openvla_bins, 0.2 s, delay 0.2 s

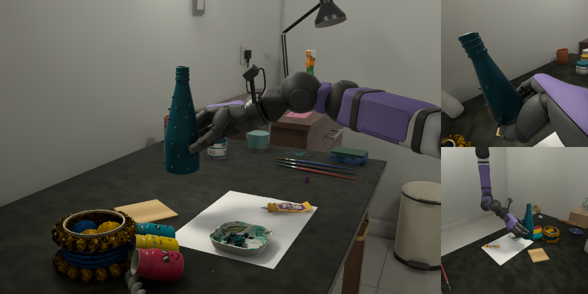R -63 -10 927, -75 63 -18, -43 -26 87, 61, tips 15 10 123, 20 86 123, 3 85 123, -13 79 119, -28 80 107. Base. Camera 399, 3 -96 -27

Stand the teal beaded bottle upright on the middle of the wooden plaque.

106 144 138 126 128 130 125 128 128 128 128 128 128 128 128 128 128 128 128 128 128 128 128 128 128
